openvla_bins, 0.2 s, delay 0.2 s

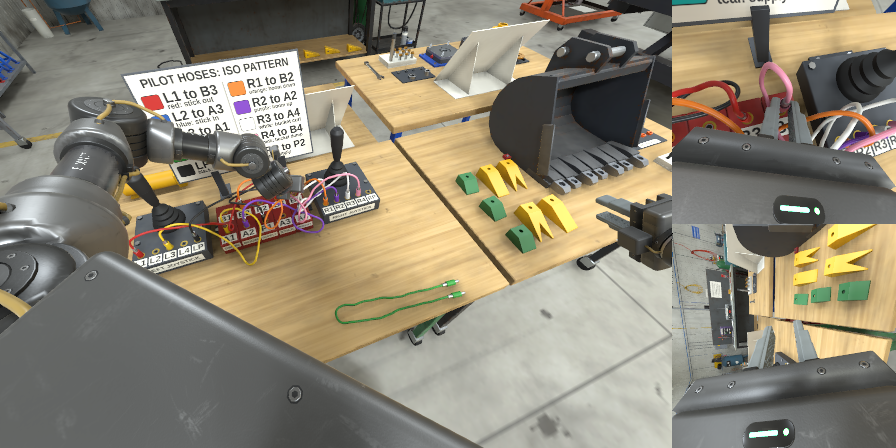R 521 -29 506, 4 -45 89, 42 82 40, 27. L -143 -123 838, 5 -8 100, 100 7 -5, 13. Base. Head 25 53. Camera 693, 0 -60 -80

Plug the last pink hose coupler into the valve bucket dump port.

128 128 128 128 128 128 63 128 133 134 126 128 128 1 128 128 128 128 128
